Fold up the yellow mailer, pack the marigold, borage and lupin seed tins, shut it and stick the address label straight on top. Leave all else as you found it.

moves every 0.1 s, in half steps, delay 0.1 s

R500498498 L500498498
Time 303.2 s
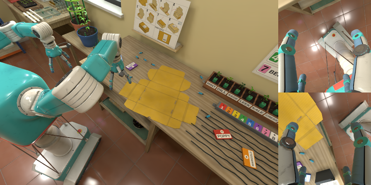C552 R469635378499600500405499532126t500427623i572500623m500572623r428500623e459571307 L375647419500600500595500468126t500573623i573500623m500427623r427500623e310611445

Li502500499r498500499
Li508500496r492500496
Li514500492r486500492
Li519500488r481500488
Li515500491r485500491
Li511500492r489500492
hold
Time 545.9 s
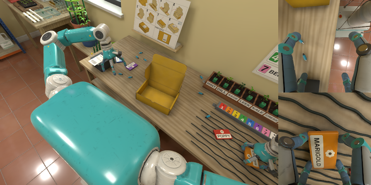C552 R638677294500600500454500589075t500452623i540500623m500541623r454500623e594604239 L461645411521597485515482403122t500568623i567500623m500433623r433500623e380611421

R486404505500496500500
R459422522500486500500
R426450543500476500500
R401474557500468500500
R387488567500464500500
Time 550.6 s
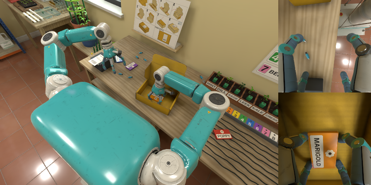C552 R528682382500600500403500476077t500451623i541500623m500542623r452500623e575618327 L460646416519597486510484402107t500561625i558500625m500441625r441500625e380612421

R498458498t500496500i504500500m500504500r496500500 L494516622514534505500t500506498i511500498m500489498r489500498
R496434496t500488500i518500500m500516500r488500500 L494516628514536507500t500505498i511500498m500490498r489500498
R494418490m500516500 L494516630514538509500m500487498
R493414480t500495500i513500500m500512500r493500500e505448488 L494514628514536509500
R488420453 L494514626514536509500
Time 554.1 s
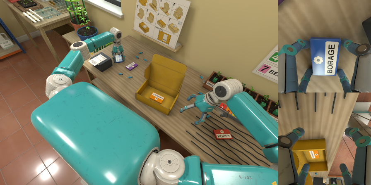C552 R564645337478596515403481482106t500440623i560500623m500560623r440500623e598601260 L456683483500600500449500414083t500550623i544500623m500453623r452500623e410629427

Lt500502500i500500499m500505500r505500500
Lt500498500i496500500m500504500
Lt500492499i488500498m500512498r512500499
Lt500485498i480500496m500519496r520500497
Lt500484498i478500495m500521496r522500496
Li480500496
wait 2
L500486498
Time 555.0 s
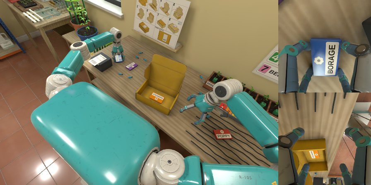C552 R564645337478596515403481482106t500440623i560500623m500560623r440500623e598601260 L456683483500600500449500414076t500547623i541500623m500458623r455500623e410629427

L500472498
L498448500
L498430500
L500412498
L500406490
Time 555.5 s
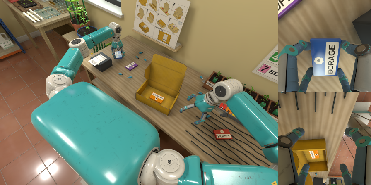C552 R564645337478596515403481482106t500440623i560500623m500560623r440500623e598601260 L456669483500600500449500414076t500547623i541500623m500458623r455500623e410622427

L506418464500494500500
L513442435500488500500
L522468405500484500500
L530486381500482500500i480501496r521501497
L530492371498480500500
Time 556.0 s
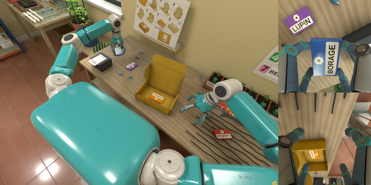C552 R564645337478596515403481482106t500440623i560500623m500560623r440500623e598601260 L461656463500600501458501409076t500547623i541500623m500458623r455500623e400617427

L530494369498478500500i480501496r521501497
L532494369498478500500i480501496r521501497
L532494369498478500500i480501496r521501497
L532494371498478500500i480501496r521501497e520480501
L532494371498478500500i480502496r521502497e532472502
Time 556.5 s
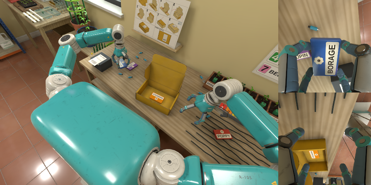C552 R564645337478596515403481482106t500440623i560500623m500560623r440500623e598601260 L469655431500600501476500403076t500547623i541500623m500458623r455500623e398618426

L532494371498478500500i480502496r521502497
L532496373498478500500i480502496r521502497
L534492375500478500500i480502496r521502497
L538494376500478500500i480502496r521502496
L557496391498478500500i480502496r521502496
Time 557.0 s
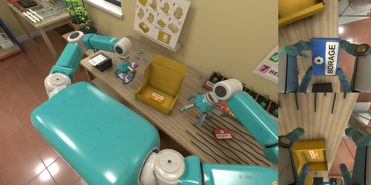C552 R564645337478596515403481482106t500440623i560500623m500560623r440500623e598601260 L480654394500600501498501400076t500547623i541500623m500458623r455500623e417613427

L580500412498476500500i480502496r521502496
L599500429500474500500i480502496r521502496
L609502437500476500500i480502496r521502496
L610504451500478500500i480502496r521502496
L606506469500482498500i480502496r521502496
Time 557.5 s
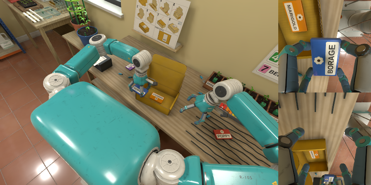C552 R564645337479596515403481482106t500440623i560500623m500560623r440500623e598601260 L504655376499600500518500402076t500547623i541500623m500458623r455500623e444612419

L592510498500490498500i480502496r521502496
L581514524500496498500i480502496r521502496
L559512531i480502496r521502496
L539508524i480502496r521503496
L518502511i480503496r521503496
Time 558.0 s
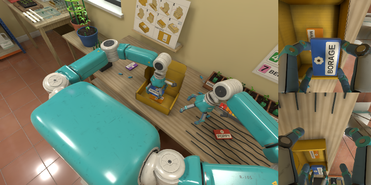C552 R564645337478596515403481482106t500440623i560500623m500560623r440500623e598601260 L526659379499600500525500403076t500547623i541500623m500458623r455500623e461613408

L504498502i480503496r521503496
Li480503496r521503496
Li480503496r521503496
L500498500i480503496r521503496
L502508504i480503496r521503496
L506522508i480503496r521503496
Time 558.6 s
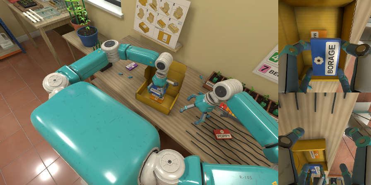C552 R564645337478596515403481482106t500440623i560500623m500560623r440500623e598601260 L527660380500600500524500403076t500547623i541500623m500458623r455500623e461614408

L507542512500498500500i480503496r521503496
L507558514i480503496r521503496
L504564510i480503496r521503496
L502556502i480503496r521503496
L500542498i480503496r521503496
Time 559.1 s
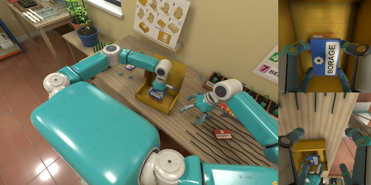C552 R564645337478596515403481482106t500440623i560500623m500560623r440500623e598601260 L529674383500600500525500403076t500547623i541500623m500458623r455500623e461620408

L500528498i480503496r521503496
L498514500i480503496r521503496
L498506500i480503496r521503496
Li480503496r521503496
Li480503496r521504496
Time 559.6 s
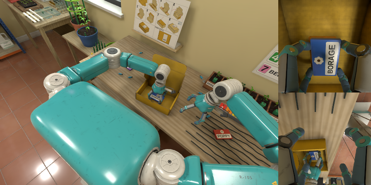C552 R564645337478596515403481482106t500440623i560500623m500560623r440500623e598601260 L529680383500600500525500403077t500547623i542500623m500457623r454500623e461624408

Li480504496r521504496
Li480504496r521504496
Lt500489499i485503497m500514498r516503497
Lt500496500i495501500m500505500r506501500
Lt500501500i501500500m500499500r499500500
Lt500502500i502500500m500498500r498500500
Lt500503500i503500500m500497500r497500500
Lt500504500i504500500m500496500r496500500
Lt500512500i516500500m500485500r488500500
Lt500520500i526500499m500474499r481500500
Lt500515500i523500499m500476499
Li512500499m500488499
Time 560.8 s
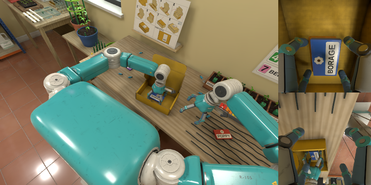C552 R564645337478596515403481482106t500440623i560500623m500560623r440500623e598601260 L529680383500600500525500403114t500565623i562500623m500437623r438500624e461624408

Li502500500m500499500
Lr499500500
Lt500499500
hold
L500496498
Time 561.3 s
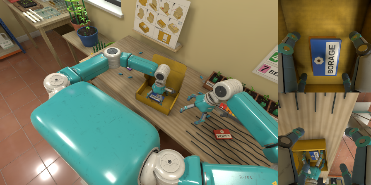C552 R564645337478596515403481482106t500440623i560500623m500560623r440500623e598601260 L529680383500600500525500403122t500568623i568500623m500432623r432500623e461624408

L498488498
L498474498
L496448496
L492426492
L479414479
